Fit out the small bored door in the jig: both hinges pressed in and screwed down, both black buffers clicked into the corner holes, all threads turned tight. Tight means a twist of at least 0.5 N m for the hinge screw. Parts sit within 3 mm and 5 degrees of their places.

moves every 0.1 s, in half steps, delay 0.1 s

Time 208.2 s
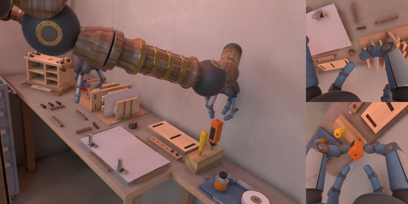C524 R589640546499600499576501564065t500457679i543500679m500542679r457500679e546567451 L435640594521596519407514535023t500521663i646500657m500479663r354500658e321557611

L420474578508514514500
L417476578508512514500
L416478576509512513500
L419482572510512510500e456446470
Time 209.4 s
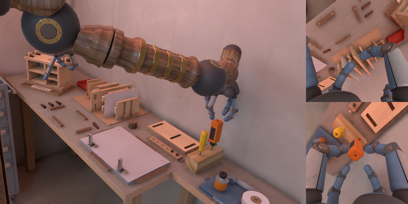C524 R589641546500600500576500565065t500457679i543500679m500542679r457500679e545567451 L395633634508595529417491554023t500521663i646500657m500479663r354500658e292529596

hold
hold
hold
R500498496 L502498495
R501498493
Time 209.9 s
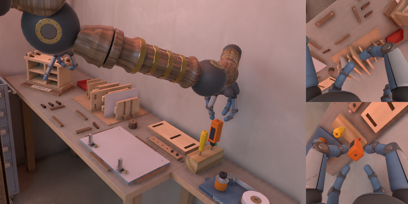C524 R589641546500600500576500565065t500457679i543500679m500542679r457500679e545567451 L395633634508595530417490554023t500521663i646500657m500479663r354500658e292529596

L502496495
hold
hold
hold
R500508496
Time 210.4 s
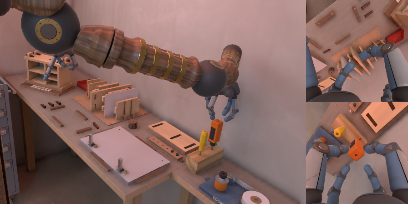C524 R589641546500600500576500565065t500457679i543500679m500542679r457500679e545567450 L395633633508595530417490554023t500521663i646500657m500479663r354500658e292529596

R501518493
R501528493502502499500
R501536493
R499544494
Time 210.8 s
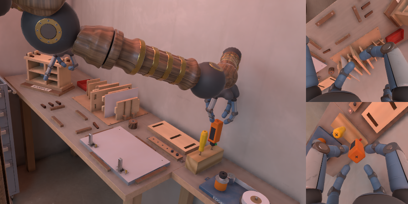C524 R589645545500600500577500564065t500457679i543500679m500542679r457500679e545569450 L395633633508595530417490554023t500521663i646500657m500479663r354500658e292529596

R500546496
R499538498
R499528498
R498520496
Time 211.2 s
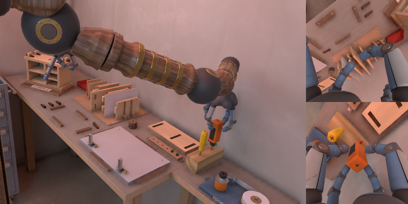C524 R590654545500600500577500564065t500457679i543500679m500542679r457500679e543574451 L395633633508595530417490554023t500521663i646500657m500479663r354500658e292529596

R500514496
hold
hold
hold
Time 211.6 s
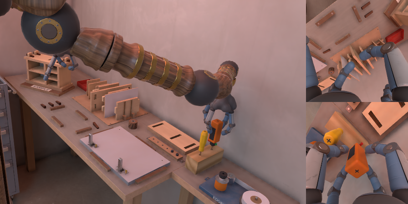C524 R590658545500600500577500564065t500457679i543500679m500542679r457500679e542576452 L395633633508595530417490554023t500521663i646500657m500479663r354500658e292529596

hold
Rt500503500i498500500m500497500r503500500
Rt500505500i496500500m500495500r505500500
Rt500505500i496500500m500495500r505500500
Rt500505500i496500500m500495500r505500500
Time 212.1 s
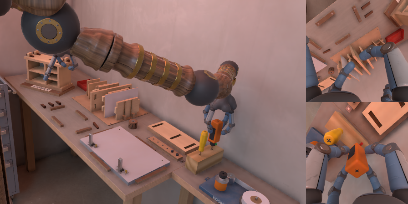C524 R590658545500600500577499564058t500461679i540500679m500539679r460500679e542576451 L395633633508595530417490554023t500521663i646500657m500479663r354500658e292529596

Rt500505500i496500500m500495500r505500500
Rt500505500i496500500m500495500r505500500
Rt500505500i496500500m500495500r505500500
Rt500505500i496500500m500495500r505500500
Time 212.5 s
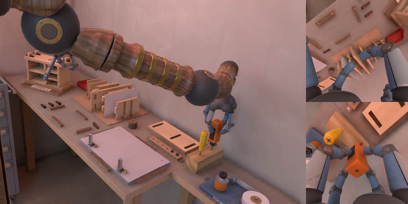C524 R590658545500600500577499564046t500467679i536500679m500533679r466500679e542576451 L395633633508595530417490554023t500521663i646500657m500479663r354500658e292529596

Rt500505500i496500500m500495500r505500500
Rt500505500i496500500m500495500r506500500
Rt500500499i495500501m500499500r506500500
Rt500499499i495500500r501500499
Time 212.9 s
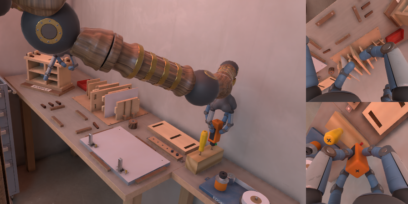C524 R590658545500600500577499564039t500471680i531500679m500530680r471500680e542576451 L395633633508595530417490554023t500521663i646500657m500479663r354500658e292529596

Ri495500500r500500499
Rt500518492i477500488m500474487r526500486
Rt500531482i460500472m500457471r544500471
Rt500533480i456500467m500454467r548500466
Ri457500468
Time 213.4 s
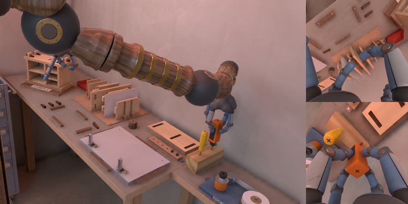C524 R590658545500600500577500564035t500473678i527500679m500528679r472500679e542576451 L395633633508595530417490554023t500521663i646500657m500479663r354500658e293529596

R498488496r546499467
R498478496e505484504
R501466497t500535477i453500463m499450462r551499461
R501456497t500538473i449500456m499446455r555499454 L498498496
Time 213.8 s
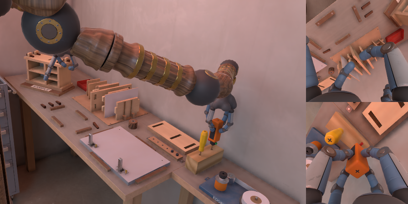C524 R590656545500600500577500564035t500474678i527500678m501528679r473501679e543574451 L395633633508595530417490554023t500521663i646500657m500479663r354500658e292529596

R498448496t500541469i445500450m499443449r558499448
R498442496m499443448
R499446498
R498452496
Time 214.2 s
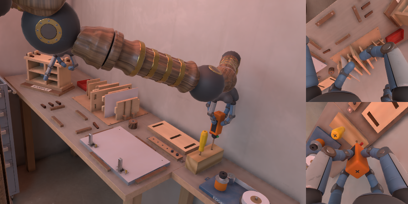C524 R590647545501600500577499564034t500474678i527500678m501528678r473501679e545570449 L395633633508595530417490554023t500521663i646500657m500479663r354500658e292529596

R491446496502490499500e510474497
R481438495503476496500e513472486
R466442492506464494500e512486468
R452454492509454491500e512496455
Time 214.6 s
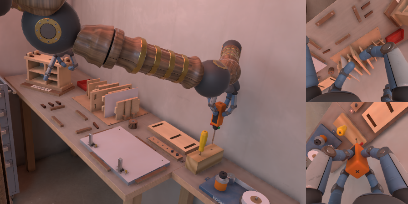C524 R588634545502600501571498570034t500474677i527500678m501528678r473501679e547565446 L395633633508595530417490554023t500521663i646500657m500479663r354500658e292529596

R448466492511448487500e511500453
R448474492510448485500e507504455
R450482491508450486500e504506461
R451484495507450484500e504502466
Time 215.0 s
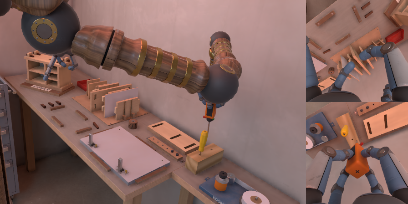C524 R577626544510599511539486591034t500474677i527500678m501528678r473501679e550566434 L395633633508595530417490554023t500521663i646500657m500479663r354500658e292529596

R453486494505450484500e503498469
R452488492504450482500e503496473
R452490492502450483500e503494473
R454490491501450481500e504490477
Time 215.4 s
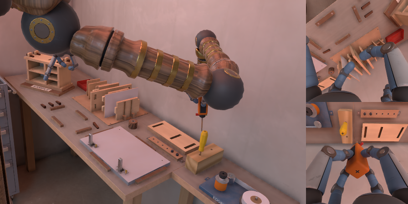C524 R568624544516597519504480598034t500474677i527500678m501528678r473501679e550565425 L395633633508595530417490554023t500521663i646500657m500479663r354500658e292529596

R455490493499450482500e505486484
R457492492495452482500e506482490
R456494495493450483500e505478497
R456494495491450484500e505474502
